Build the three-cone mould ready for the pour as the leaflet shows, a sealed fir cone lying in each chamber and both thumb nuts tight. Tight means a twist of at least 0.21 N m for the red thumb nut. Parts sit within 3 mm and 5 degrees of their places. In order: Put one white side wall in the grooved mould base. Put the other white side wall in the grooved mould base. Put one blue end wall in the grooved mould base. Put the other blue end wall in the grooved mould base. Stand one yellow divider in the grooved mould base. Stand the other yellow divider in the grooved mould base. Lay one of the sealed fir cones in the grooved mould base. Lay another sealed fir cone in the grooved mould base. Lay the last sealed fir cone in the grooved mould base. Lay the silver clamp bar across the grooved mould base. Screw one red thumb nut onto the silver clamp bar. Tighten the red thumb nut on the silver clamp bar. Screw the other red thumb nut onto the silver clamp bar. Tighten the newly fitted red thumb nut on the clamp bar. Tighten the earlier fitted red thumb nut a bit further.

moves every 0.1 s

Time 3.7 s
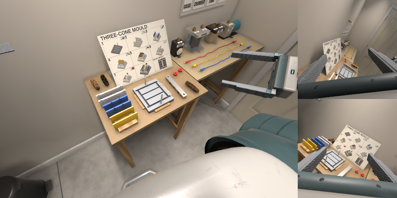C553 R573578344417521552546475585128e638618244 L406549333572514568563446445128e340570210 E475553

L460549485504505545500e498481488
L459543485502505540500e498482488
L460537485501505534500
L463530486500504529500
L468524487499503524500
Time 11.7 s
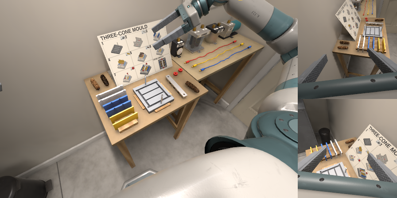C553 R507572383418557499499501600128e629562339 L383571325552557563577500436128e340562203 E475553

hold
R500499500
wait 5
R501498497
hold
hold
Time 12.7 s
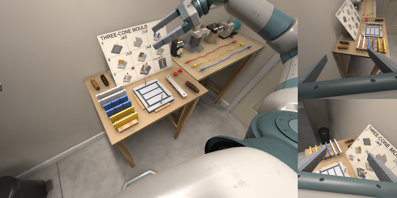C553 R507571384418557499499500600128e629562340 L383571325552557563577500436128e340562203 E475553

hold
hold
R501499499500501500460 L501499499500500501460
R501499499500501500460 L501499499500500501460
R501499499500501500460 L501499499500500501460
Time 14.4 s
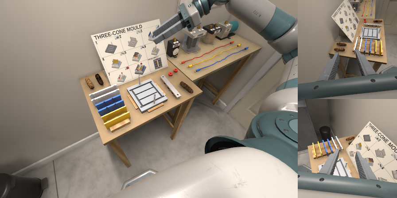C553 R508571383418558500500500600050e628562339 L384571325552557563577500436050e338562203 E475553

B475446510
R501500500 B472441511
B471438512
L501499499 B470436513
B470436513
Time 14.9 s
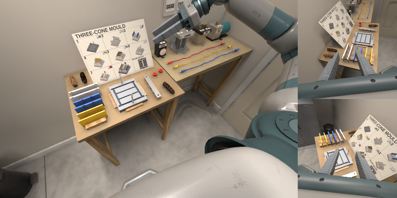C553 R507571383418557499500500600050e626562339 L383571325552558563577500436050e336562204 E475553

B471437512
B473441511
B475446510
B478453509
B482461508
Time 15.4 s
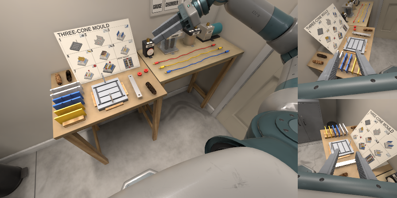C553 R507571384418557499500501600050e626562339 L383571325552558563577500436050e336562203 E475553

B486471506
B491481504
B495491502
hold
hold
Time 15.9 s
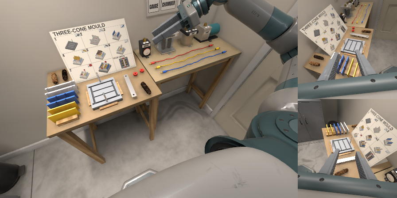C553 R507571384418557499500500600050e628562340 L383571325552558563577500436050e339562203 E475553

hold
hold
hold
R502500499 L502500499
R500504499e498506502 L500504499e500506502
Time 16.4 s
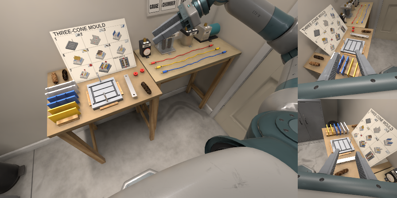C553 R507571383418557499500500600050e629562339 L383571325552558563577500436050e339562203 E475553

R499511499e498513502 L500511499e500513502
R500519499e498521502 L500519499e500521502
R500527499e499527501 L500527499e500527502
R501534499e500531500 L501534499e500531501
R501535499e500533500 L501535499e500533500
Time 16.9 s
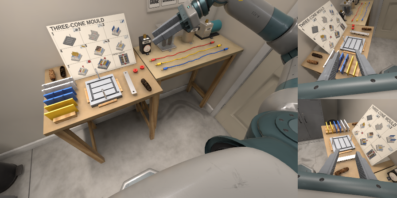C553 R507572384418557499500500600050e629561339 L383572325552558563577500436050e340561203 E475553

R501535499e499534500 L501535499e500534501
R501529499e499530501 L500529499e500530502
R500528499e498530502 L500528499e500530502
R500529498e498530502 L500528499e500530502
R500529499e498531502 L500529499e500531502
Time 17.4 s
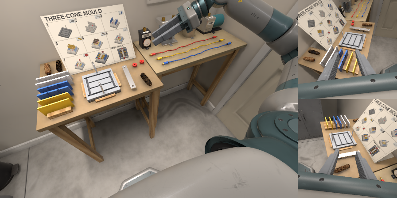C553 R507573384418557499500500600050e629561339 L383573325552558563577500436050e340561202 E475553

R500528499e498531501 L501529499e499530502
R501528499e498531502 L501528499e500531502
R501529499e499531501 L501529499e500531502
R501528499e499530501 L500528499e500530502
R500527499e499529501 L500527499e500529502
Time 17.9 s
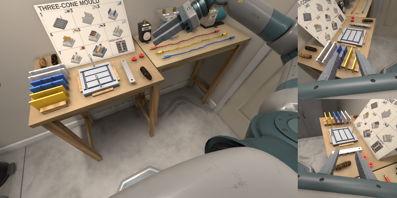C553 R507573384418557499500500600050e629562339 L383573325552558563577500436050e340561202 E475553

R500523499e498527502 L500523499e500527503
R500517499e497523503 L501516499e499523503
L501509499
hold
hold
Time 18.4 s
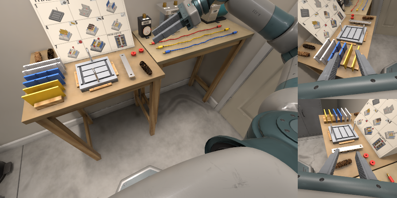C553 R507571384418557499500500600050e629561340 L383571325552558563577500436050e340561203 E475553

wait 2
E501500
E514493
E541479
E571464
E590455
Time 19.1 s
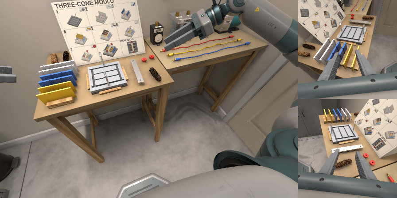C549 R526572381419557510512500599050e641563322 L396572338560558556568500427050e337562223 E482549

E587456
E563468
hold
hold
hold
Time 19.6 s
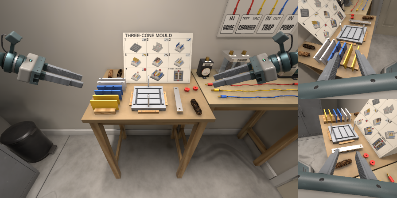C540 R571575365426557534542500591050e662565273 L434575365574558535543500410050e342565273 E500540

hold
hold
hold
L503505510500503500474
L506511522500507500500
L511519538500513500500
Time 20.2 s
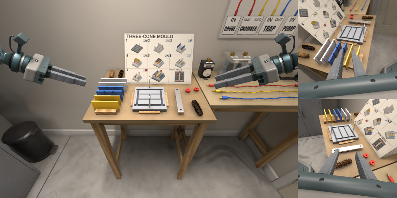C540 R571575365426557535543500590050e662566273 L435576369575558532539500408024e343566277 E500540

L515525550500516499500
L517528558500519499500
L519530562501520499500
L518530562501520500500
L518530559501519500500
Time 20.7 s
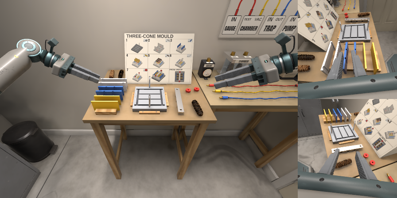C540 R571575365426557535543500590050e662565272 L441587391582556511514499401024e360574302 E500540

L516526550501516500500
R500499498 L513521539501513500500
L508512524
hold
hold
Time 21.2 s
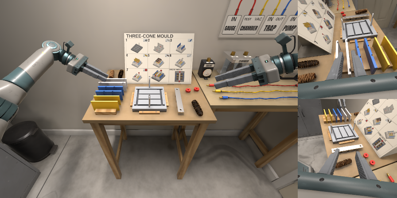C540 R571575364426557535543500590050e662565272 L445594403583556500500500400024e379574320 E500540

L499500500500500501500
L500500500
hold
hold
L502507499
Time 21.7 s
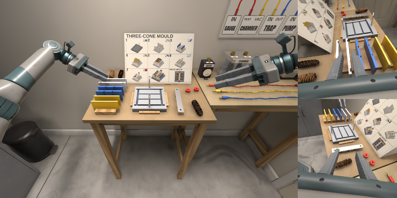C540 R571575364426557535543500590050e662565272 L445594404582557500500500400024e379574321 E500540

L504516498
L506527498
L506532498
L504531499
L502527499
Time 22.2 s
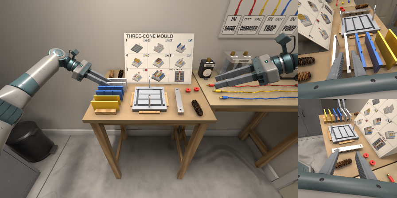C540 R571575364426557535543500590050e662565272 L447604403583556500500500400024e380579320 E500540

L500518499
hold
hold
L499500499500500500476
hold
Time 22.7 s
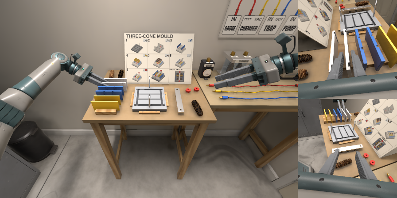C540 R571575364426557535543500590050e662565272 L447608403583556500500500400009e380581320 E500540

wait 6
L499499499
hold
hold
L499487499
L500474499
L505457499
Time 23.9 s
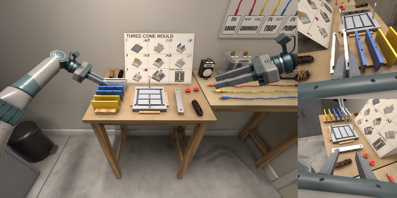C540 R571575364426557535543500590050e662565272 L447604403582557499500499400009e380580320 E500540

L513448498
L530452498
L546463497
L560478498
L568489498
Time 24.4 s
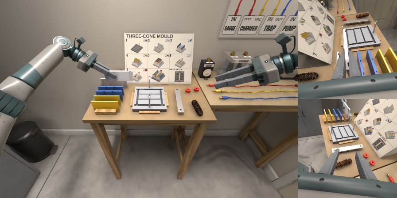C540 R571575364426557535543500590050e662565272 L461590403582557500500500400009e383573323 E500540

L571495498
L572497497501500499500e529503516
L572498497e531500517
L570500497e533501517
L562511497
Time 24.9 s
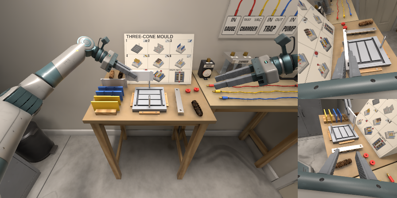C540 R571575364426557535543500590050e662565272 L488590403582557500500500400009e393574329 E500540

L551523497
L533531498
L517531498
L506522499
hold
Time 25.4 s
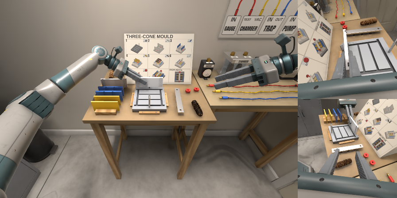C540 R571575364426557535543500590050e662565272 L499600402583556500500500400009e400580331 E500540

hold
hold
L499500499
hold
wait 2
L499501498
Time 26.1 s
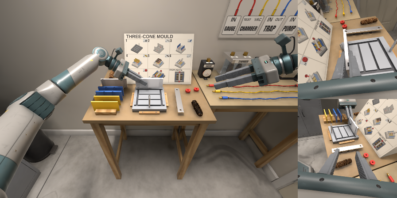C540 R571575364426557535543500590050e662565272 L499601403583556500500500400009e400581331 E500540

L499503497
L499506497
L499507498
L499509498
L499509499
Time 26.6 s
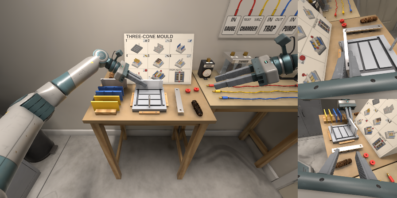C540 R571575364426557535543500590050e662565272 L499604402583556500500500400009e400582331 E500540

L499510499
L499510499
hold
hold
hold
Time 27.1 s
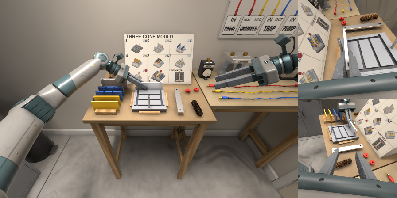C540 R571575364426557535543500590050e662566272 L499607402583556500500500400009e400584330 E500540

L499500499500500500515
hold
L499500499
hold
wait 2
L499485499
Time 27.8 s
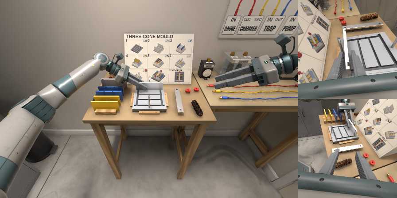C540 R571575364426557535543500590050e662565272 L499607402583556500500500400024e400584330 E500540

L498472499500499500500
L496459500500495501500
L492457500499489502500
L489467500499482502500
L485480501498478503500
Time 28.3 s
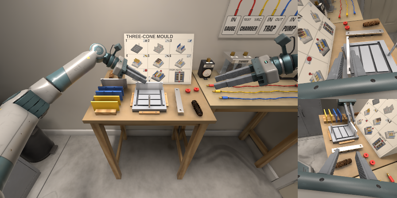C540 R571575364426557535543500590050e662565272 L497595403581558507509500400024e396578330 E500540

L484492501498475503500
L483497501498474503500
L482499501498473503500
L482498501498473503500
L481499501498473503500
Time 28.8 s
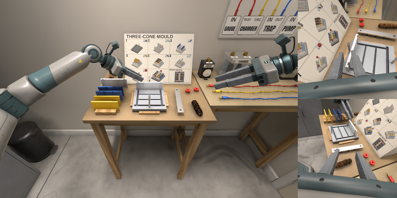C540 R571575364426557535543500590050e662566272 L491594404572562532542498409024e384573324 E500540

L482499500498474503500
L481499501498474503500
L481500500498473503500
L480500500498473503500
L480499499498473503500
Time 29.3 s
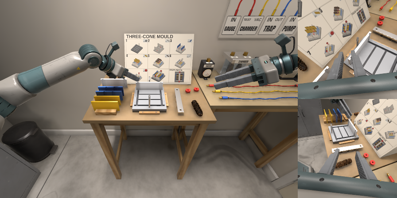C540 R571575364426557535543500590050e662566272 L485594404554566552570498429024e380568322 E500540

L480499499497473503500
L480499499497473502500
L480499499497473502500
L479499498496473501500e513493509
Re499503503 L479500497496473501500e513491509
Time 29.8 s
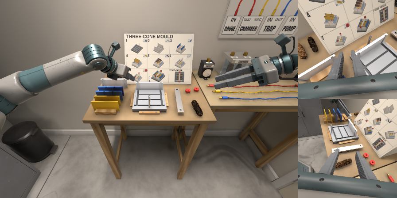C540 R571575364426557535543500590050e662566272 L477594404532570564590498457024e382566324 E500540

L479500497496473501500
L479500496496473501500
L480500496496473501500
L479499496496473500500
L480500495496473500500
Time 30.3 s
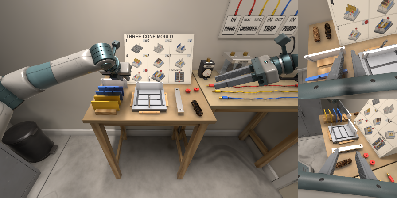C540 R571575364426557535543500590050e662566272 L470595403508574567600497491024e387563327 E500540

L479499495496472501500
L480500495495473501500
L480500495495473501500
L482500495495473500500e523486512
L483500497496473500500e521476510
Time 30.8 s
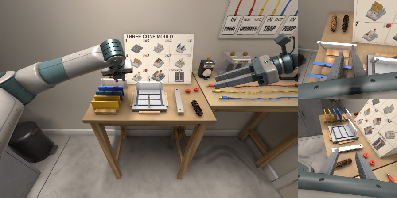C540 R571575364426557535543500590050e662566272 L462595402484578561596498527024e395561332 E500540

L486499499497473499500e523465510
L488499502497473498500e524461509
L491499505497473498500e528461509
L492499507497473497500e531464509
L495499509497473497500e533466508
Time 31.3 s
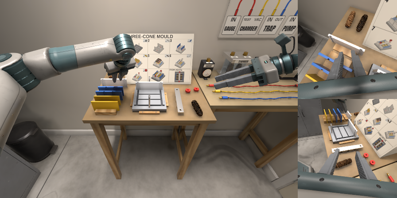C540 R571575364426557535543500590050e662566272 L458595403466581548581499559024e404547335 E500540

L496499509498473496500e535465507
L496499509498473496500e536472507
L497498509498473496500e537476506
L497499509498473496500e538485507
L498499510498473496500
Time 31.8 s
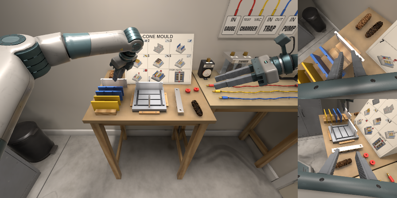C540 R571575364426557535543500590050e662566272 L457596407456584531555498584024e416536337 E500540

L498499509498474496500e539495507
L498499509498474496500e540496506
L498499509499474497500
L499499509499474497500
L500499508499475497500
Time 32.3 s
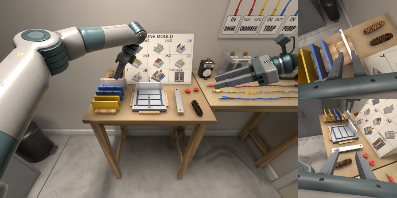C540 R571575364426557535543500590050e662566272 L457596411452587512523499597024e431535340 E500540

L500500507499479497500
L500500505499483498500
hold
L499499500
L499499499500498500500
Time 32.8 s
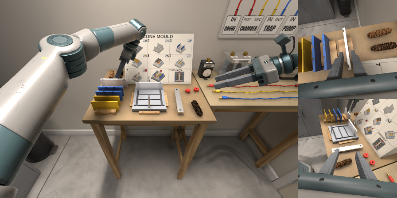C540 R571575364426557535543500590050e662566272 L457596413453588501501500600024e442538341 E500540

hold
hold
hold
L496508499
L494516499
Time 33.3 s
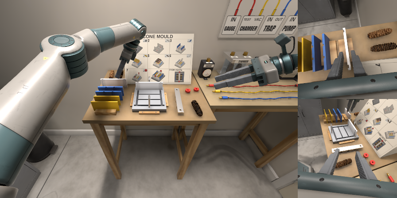C540 R571575364426557535543500590050e662566272 L457596413453588500501500600024e443538341 E500540

L492526499
L493531499500499499500
L495530498
L497527498
L498518498501500500500
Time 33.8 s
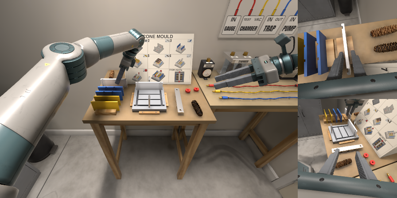C540 R571575364426557535543500590050e662566272 L455607413454589500500500600024e440544341 E500540

hold
hold
L499500499500500500476
hold
hold
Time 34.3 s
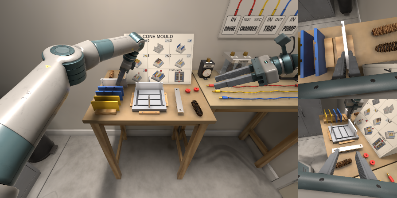C540 R571575364426557535543500590050e662566272 L455609413453588500500500600008e439545342 E500540

hold
hold
hold
L499487498
L500472498
L501454497501503500500
